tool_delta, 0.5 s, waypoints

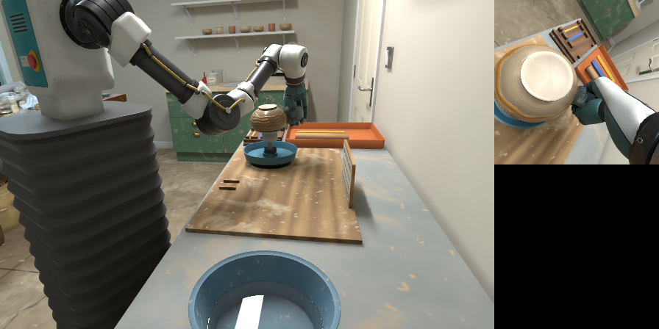R 151 259 1054, 14 97 -20, -1 20 98, 0, tips 16 47 120, 22 59 125, 4 57 125, -12 53 121, -27 55 109. Base. Camera 412, -2 36 93, 100 5 0

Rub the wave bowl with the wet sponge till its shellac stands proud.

R500474504502508533500t503518491i498483493m500493497r500500500 B500500500
